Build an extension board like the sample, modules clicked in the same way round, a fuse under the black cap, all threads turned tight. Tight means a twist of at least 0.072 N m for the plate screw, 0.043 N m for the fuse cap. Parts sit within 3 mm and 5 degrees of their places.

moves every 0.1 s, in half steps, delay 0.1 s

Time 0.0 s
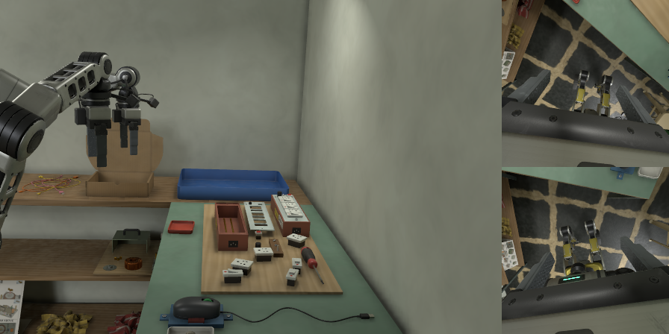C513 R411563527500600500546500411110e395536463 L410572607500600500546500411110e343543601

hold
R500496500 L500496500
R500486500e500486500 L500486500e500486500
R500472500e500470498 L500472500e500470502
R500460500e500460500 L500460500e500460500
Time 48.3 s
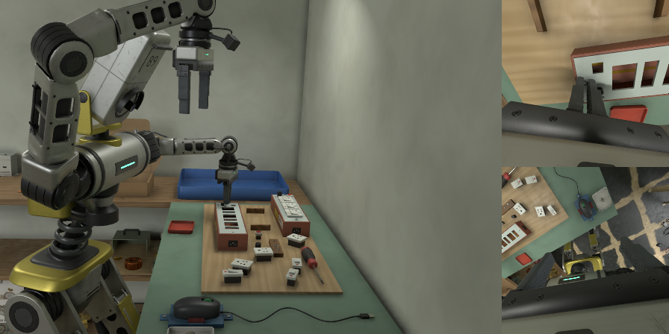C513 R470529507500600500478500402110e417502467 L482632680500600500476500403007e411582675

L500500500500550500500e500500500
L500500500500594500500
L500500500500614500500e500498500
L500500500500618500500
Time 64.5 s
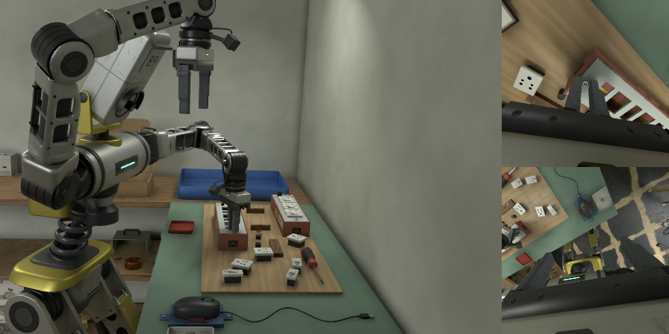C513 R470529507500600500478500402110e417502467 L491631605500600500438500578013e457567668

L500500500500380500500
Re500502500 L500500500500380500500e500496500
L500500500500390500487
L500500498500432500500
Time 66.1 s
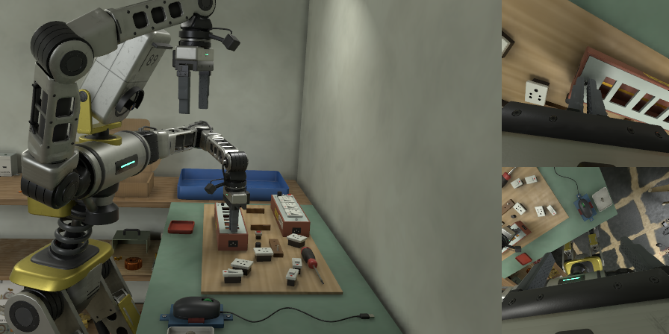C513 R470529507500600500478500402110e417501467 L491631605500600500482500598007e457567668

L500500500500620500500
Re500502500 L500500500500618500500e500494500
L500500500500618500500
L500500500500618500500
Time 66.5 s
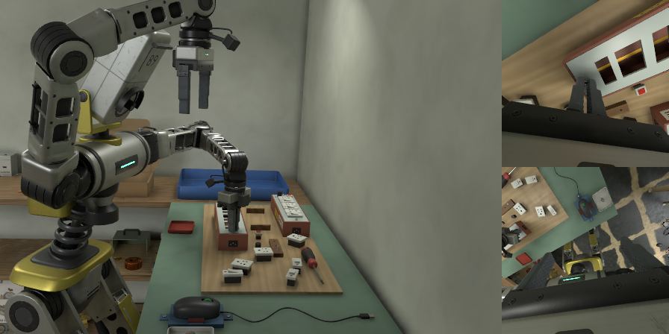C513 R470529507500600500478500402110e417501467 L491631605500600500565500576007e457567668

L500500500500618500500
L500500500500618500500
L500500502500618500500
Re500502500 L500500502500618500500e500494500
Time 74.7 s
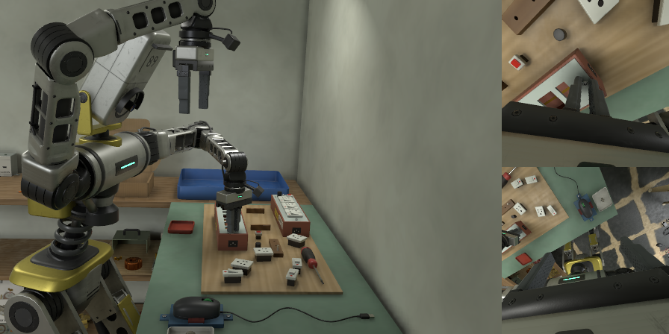C513 R470529507500600500478500402110e417502467 L491631605500600500440500420013e457567668

L500500500500382500500e500496498
L500500500500380500500
L502500500500380500500
L500500500500382502500
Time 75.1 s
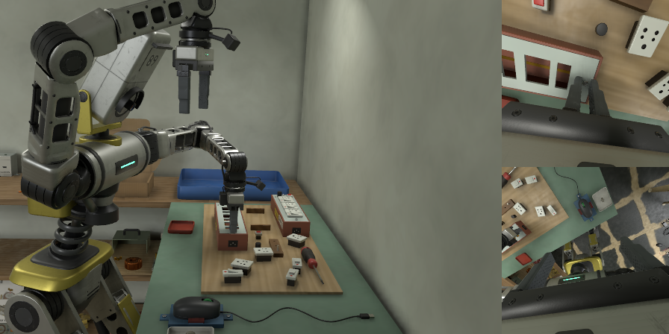C513 R470529507500600500478500402110e416501467 L491631605500600500524500403013e457567668

L500500500500382500500
Re500502500 L500500500500382500500e500496500
L500500500500382500500
L500500500500382500500
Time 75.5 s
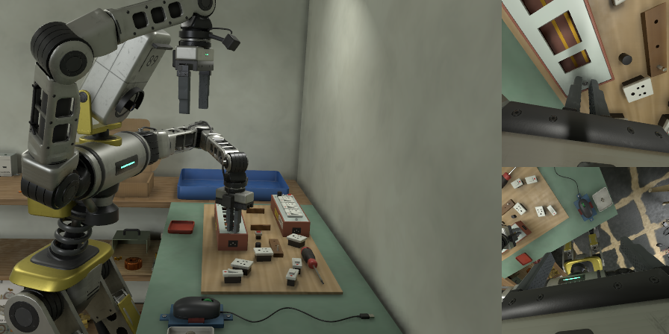C513 R470529507500600500478500402110e416501467 L491631605500600500591500458013e457567668

L500500500500382500500
L500500500500382500500
L500500500500382500500e498496498
L500500500500380500500
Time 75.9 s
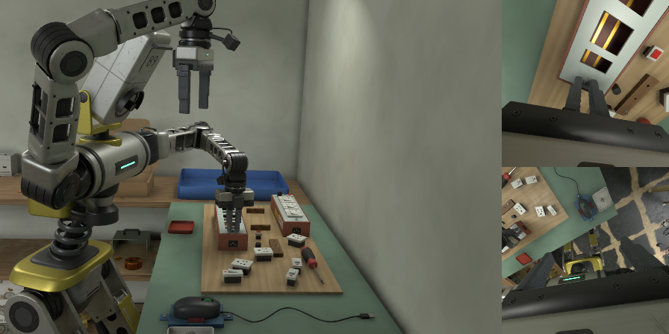C513 R470529507500600500478500402110e417502467 L491632605500600500590500544013e457568668

L500500500500380500500
L500500500502382500500
L500500500502382500500
L500500500500382500500
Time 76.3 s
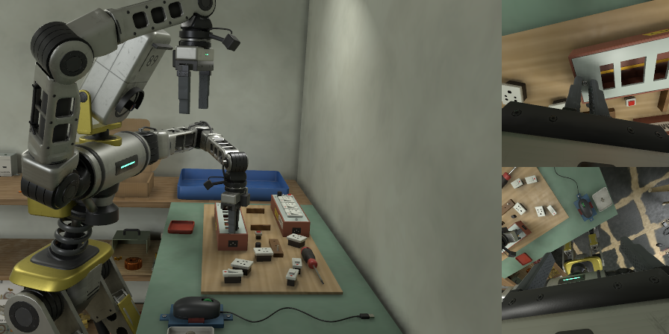C513 R470529507500600500478500402110e417501467 L491631605500600500522500598013e457567668

Re500502500 L500500500500382500500e498494502
L500500500500382500500
L500500500500382500500
L498500500500382500500
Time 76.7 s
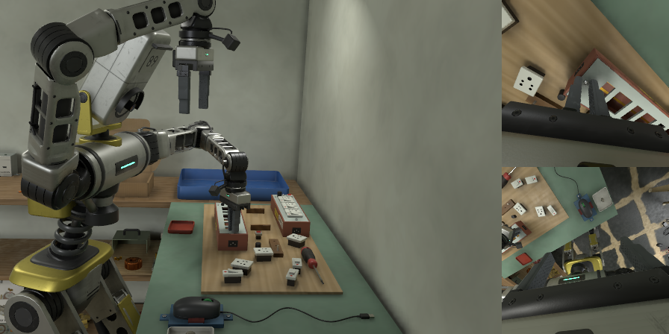C513 R470529507500600500478500402110e417502467 L491631605500600500438500579013e457567668

L500500500502382500500
L500500500502380500500
L500500500500388500487
L500500500500432500500e498496500
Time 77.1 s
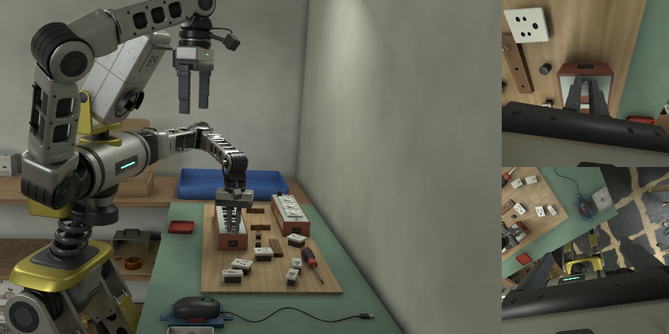C513 R470529507500600500478500402110e417502467 L491631605500600500400500501013e457568668

L500500500500476500500
hold
L500500500500508500500
L502500500500550500500
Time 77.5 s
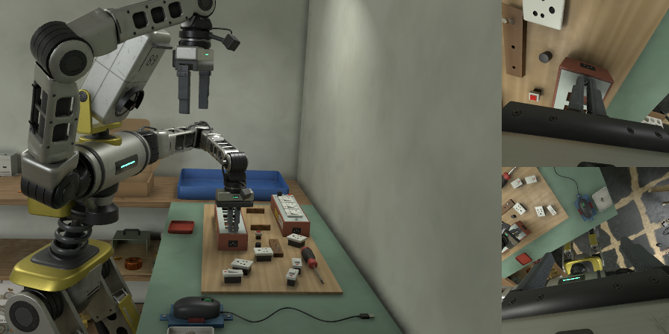C513 R470529507500600500478500402110e417501467 L491631605500600500402500482007e457567668

L502500500500594500500
L500500500500614500500
L500500500500618500500
Re500502500 L500500500500618500500e500494500
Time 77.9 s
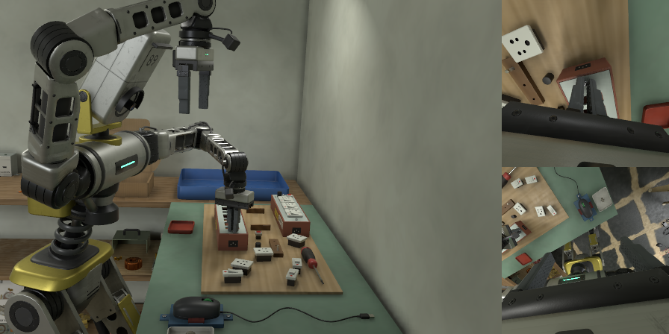C513 R470529507500600500478500402110e417501467 L491631605500600500413500548007e457568668

L500500500500618500500
L500500500500620500500
L500500500500620500500
L500500500500618500500
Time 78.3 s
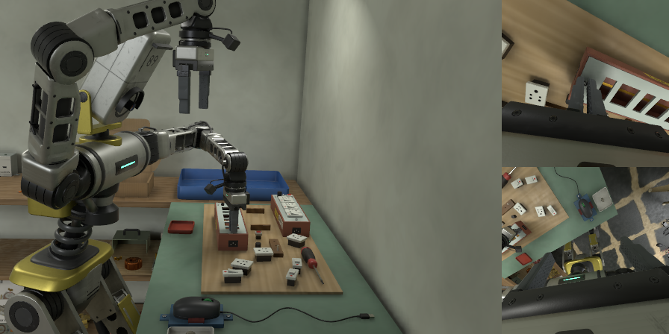C513 R470529507500600500478500402110e417501467 L491631605500600500483500599007e457567668

L500500500500618500500
Re500502500 L500500500500618500500e500494500
L500500500500618500500
L500500500500618500500
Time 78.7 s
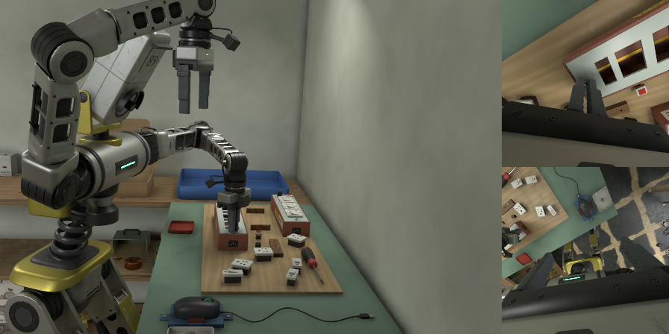C513 R470529507500600500478500402110e417502467 L491632605500600500566500575007e457567668

L500500500500618500500
L500500500500620500500
L500500500500620500500
L500500500500618500500e500496498
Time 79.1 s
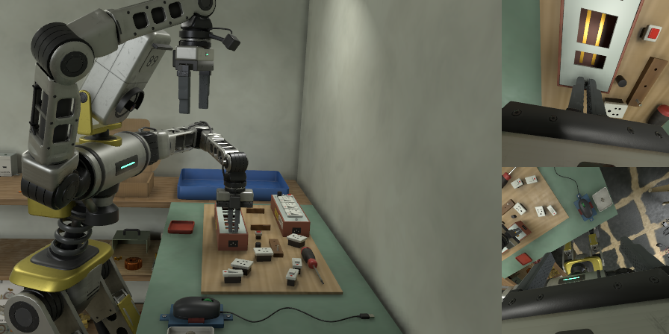C513 R470529507500600500478500402110e417502467 L491632605500600500600500495007e457568668

L500500500500618500500
L500500500500618500500
L500500500500618500500
L500500500500618500500
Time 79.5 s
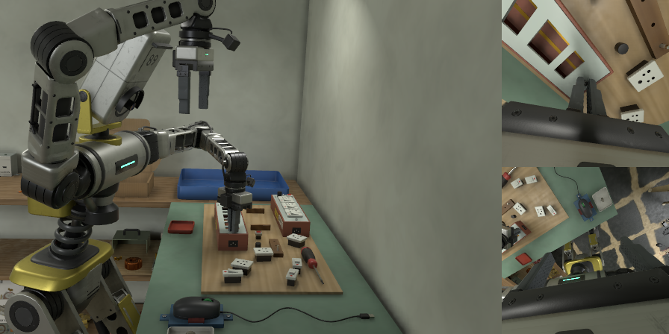C513 R470529507500600500478500402110e417501467 L491632605500600500559500420007e457567668

Re500502500 L500500500500618500500e500494500
L500500500500618500500
L500500500500620500500
L500500500500620500500
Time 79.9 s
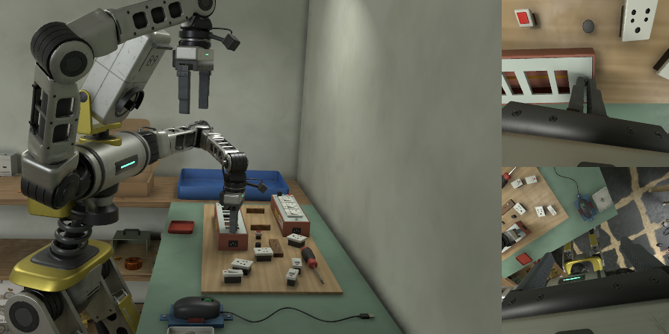C513 R470529507500600500478500402110e417502467 L491632605500600500475500403007e457567668

L500500500500610500510
L500500500500568500507
L500500500500524500500
L500500500500504500500
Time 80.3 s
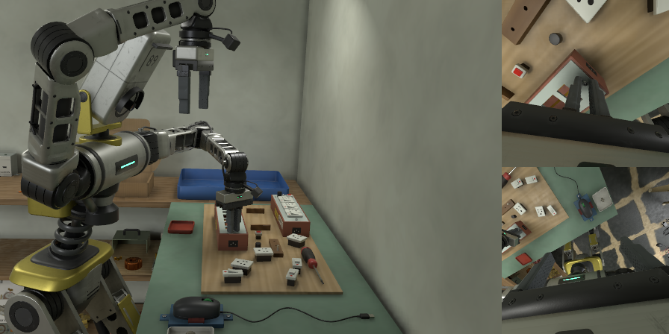C513 R470529507500600500478500402110e417502467 L491632605500600500422500438014e457567668

hold
hold
L500500500500450500500
L500500500500400500500e498496500
L500500502500382500500
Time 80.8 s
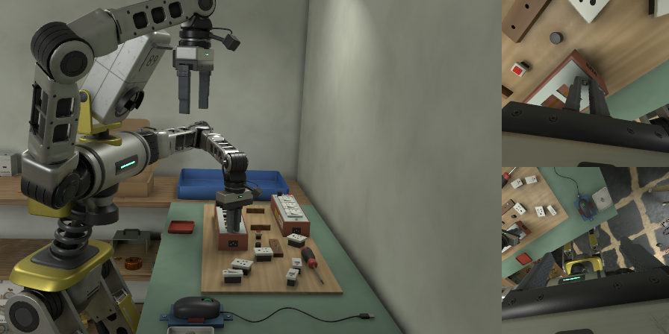C513 R470529507500600500478500402110e417501467 L491632605500600500431500427014e457567668

L500500500500382500500
L500500500500382500500
L500500500500382500500
Re500502500 L500500500500382500500e500496500
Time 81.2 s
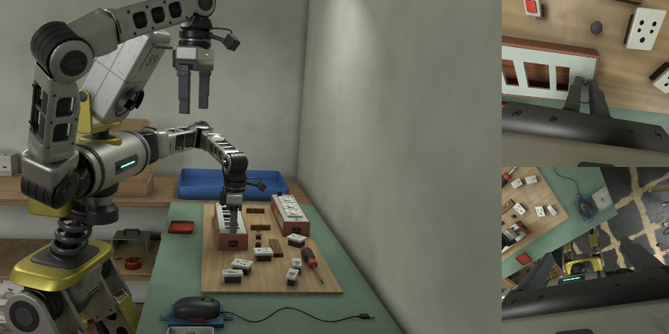C513 R470529507500600500478500402110e417501467 L491632605500600500513500401014e457567668

L500500500500382500500
L500500500500382500500
L498500500500382500500
L500500500500380500500
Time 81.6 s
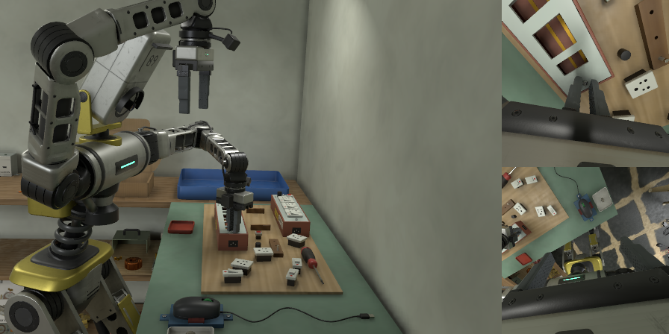C513 R470529507500600500478500402110e417502467 L491632605500600500585500448014e457567668

Re500502500 L500500500500380500500e500496500
L500500500500382500500
L500500500500382500500
L500500500500382500500
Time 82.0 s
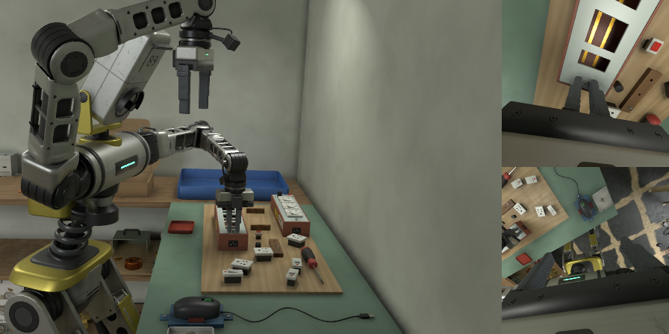C513 R470529507500600500478500402110e417502467 L491632605500600500594500534014e457567668

L500500500500382500500
L500500500500382500500
Re500502500 L500500500500382500500e502494498
L500500500500380500500
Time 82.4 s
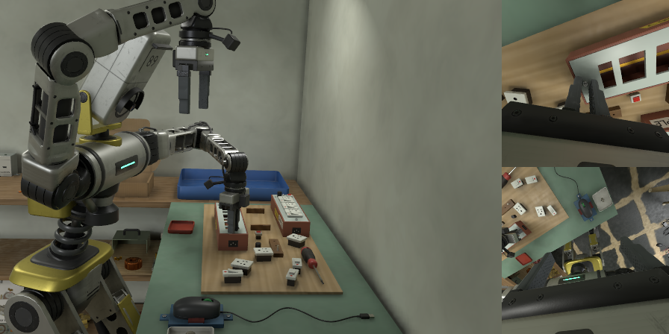C513 R470529507500600500478500402110e417502467 L491632605500600500533500594014e457568668

L500500500500380500500
L500500500502382500500
L500500500502382500500
L500500500500382500500
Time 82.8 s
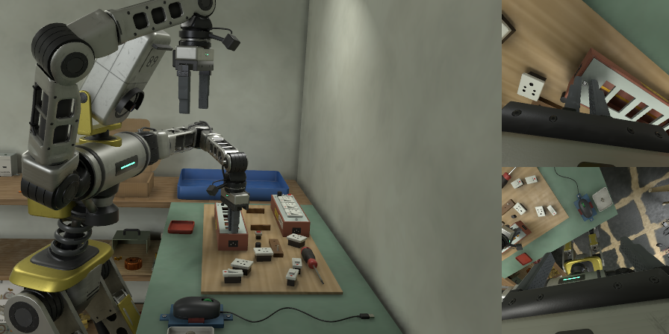C513 R470529507500600500478500402110e417502467 L491632605500600500447500585014e457567668

L500500500500382500500
L500500500500382500500e500496498
L500500500500390500486
L500500500500430500500
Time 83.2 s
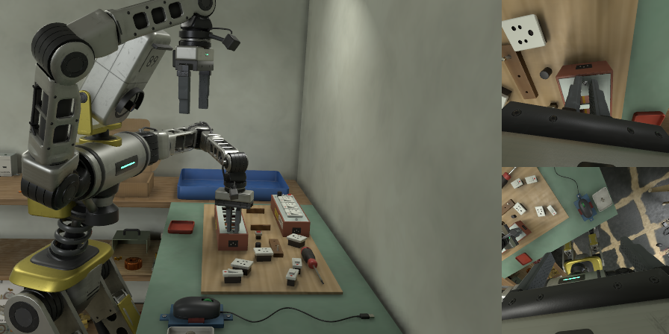C513 R470529507500600500478500402110e417502467 L491632605500600500401500512014e457568668

hold
L500500500500496500500
L500500500500508500500
L500500500500550500500
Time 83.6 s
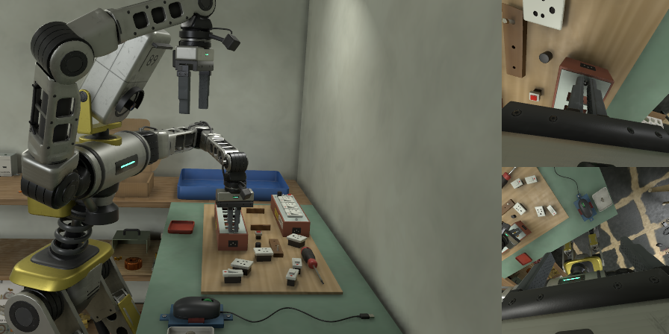C513 R470529507500600500478500402110e417501467 L491632605500600500402500481008e457568668

L500500500500594500500
L500502500500614500500
Re500502500 L500502500500618500500e500494500
L500500500500618500500
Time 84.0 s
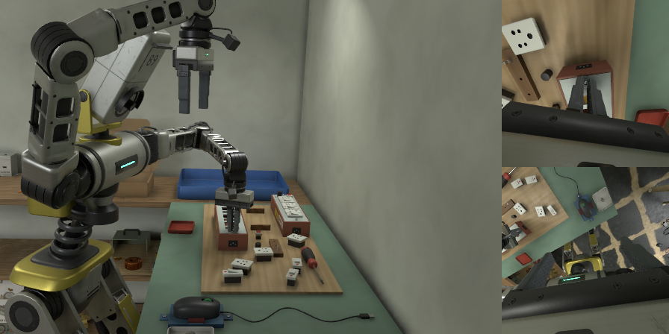C513 R470529507500600500478500402110e417501467 L491632605500600500408500538008e457568668

L500500500500618500500
L500500500500620500500
L500500500500620500500
L500500500500618500500
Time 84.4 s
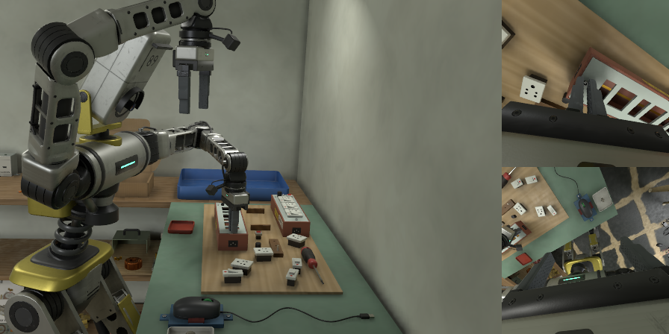C513 R470529507500600500478500402110e417502467 L491632605500600500472500596008e457567668

L500500500500618500500
Re500502500 L500500500500618500500e500494500
L500500500500618500500
L500502500500618500500
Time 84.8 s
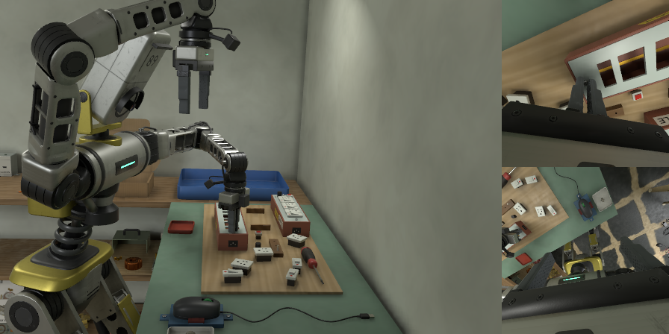C513 R470529507500600500478500402110e417502467 L491632605500600500557500582008e457567668

L500502500500618500500
L500500500500618500500
L500500500500620500500
Re500502500 L500500500500620500500e500494500
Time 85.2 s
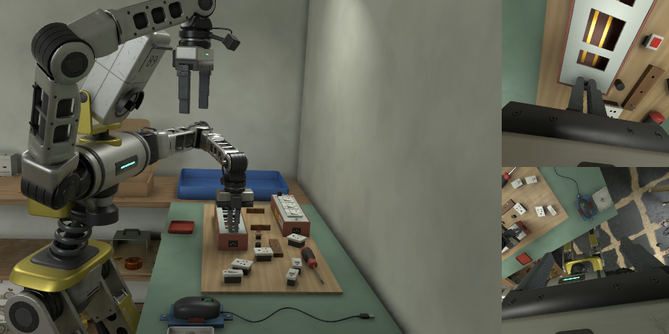C513 R470529507500600500478500402110e417502467 L491632605500600500600500507008e457568668

L500500500500618500500
L500500500500618500500
L500500500500620500500
L500500500500620500500
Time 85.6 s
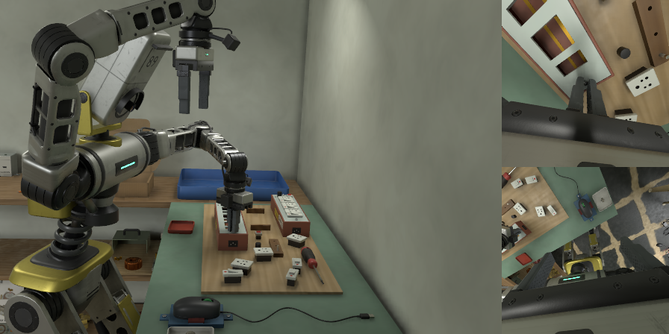C513 R470529507500600500478500402110e417502467 L491632605500600500569500427007e457567668

L500500500500620500500
L500500500500620500500e501494496
L500500500500618500500
L500500500500618500500
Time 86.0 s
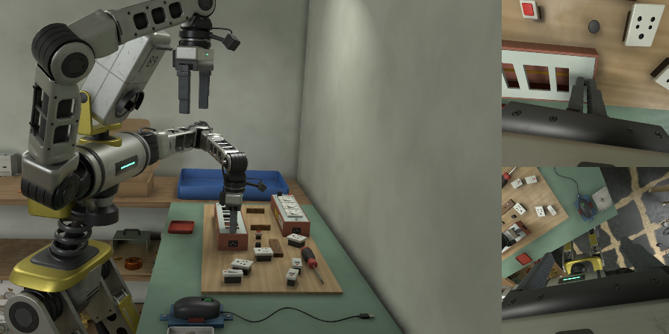C513 R470529507500600500478500402110e417502467 L491632605500600500486500401008e457567668

L500500500500612500510
L500500500500570500509
L500500500500526500500
hold
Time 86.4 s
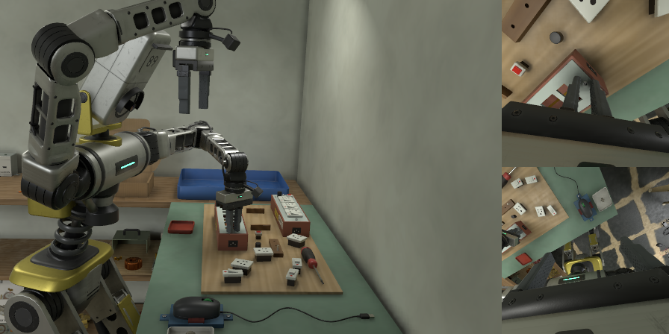C513 R470529507500600500478500402110e417502467 L491632605500600500423500436017e457567668

hold
hold
L500482500
L502460500500498500500
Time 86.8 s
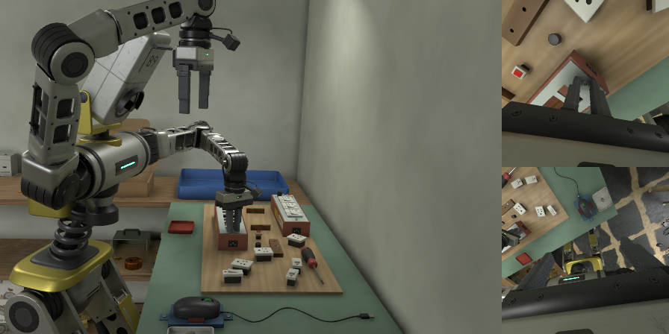C513 R470529507500600500478500402110e417502467 L491631605500600500422500438017e457567668

L511450498500494500500
L521454496500486500500
L545474491500472500500e531482480
L568496486500460500503
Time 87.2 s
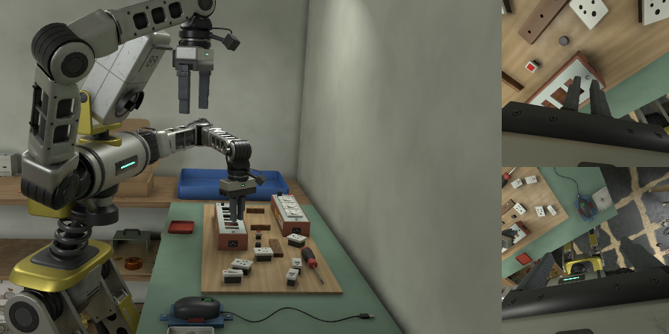C513 R470529507500600500478500402110e417502467 L495621605500600499427500432017e458565668

L587506484502450500500
L594510483500444500500
L592510482500444500500
L583512483500448500500
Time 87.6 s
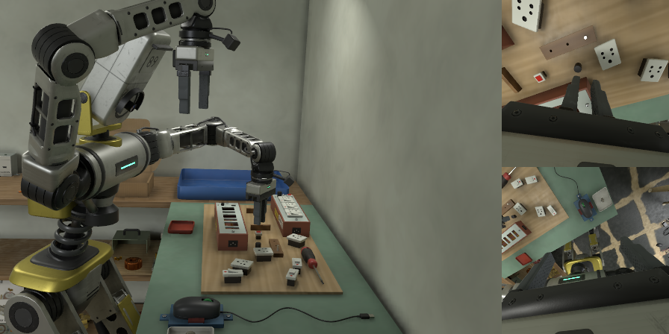C513 R470529507500600500478500402110e417502467 L513623601499600500458500409020e469562660

L566530487500460498500e536500465
L544548493500474498500
L523550497500486498500
L506544499
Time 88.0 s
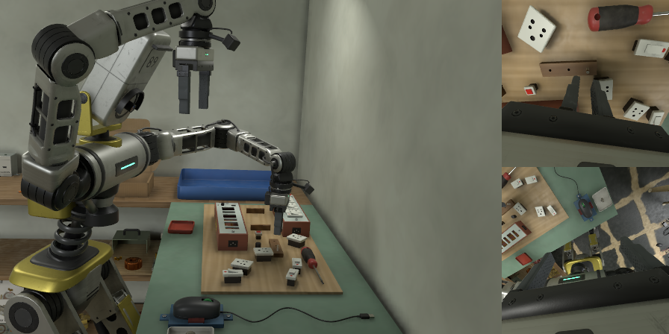C513 R470529507500600500478500402110e417502467 L526630598499600500483500401020e478563651

L500526500
hold
hold
hold
L499510496
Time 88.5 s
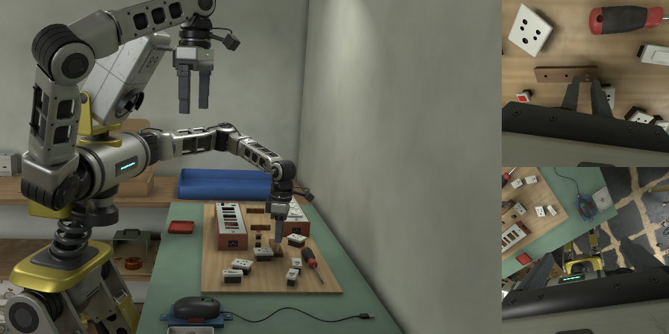C513 R470529507500600500478500402110e417502467 L526635598500600500484500401020e479565650

L499520494
L499524496
L500522498
hold
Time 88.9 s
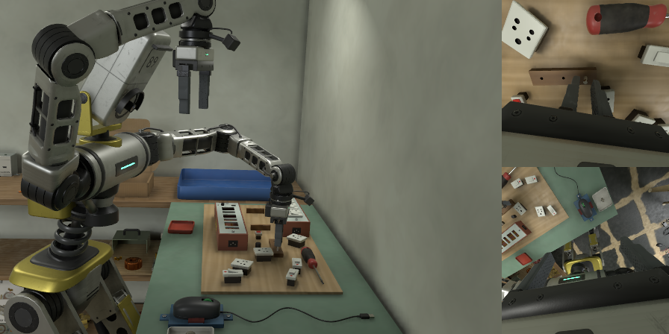C513 R470529507500600500478500402110e417502467 L526638597500600500484500401020e479566650

L500504500
L500500500500500500497
hold
L500500500500500500497
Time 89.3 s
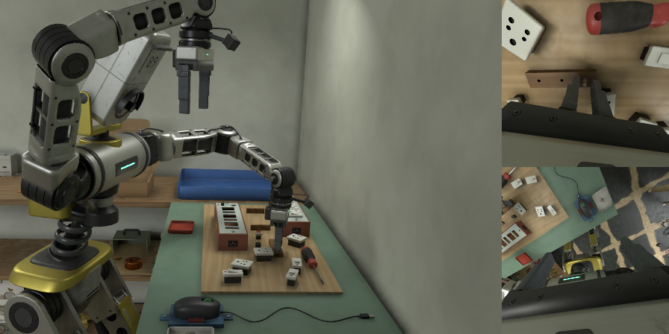C513 R470529507500600500478500402110e417502467 L526640597500600500484500401016e480567649

hold
L500500502500500500497
hold
L500500500500500500497
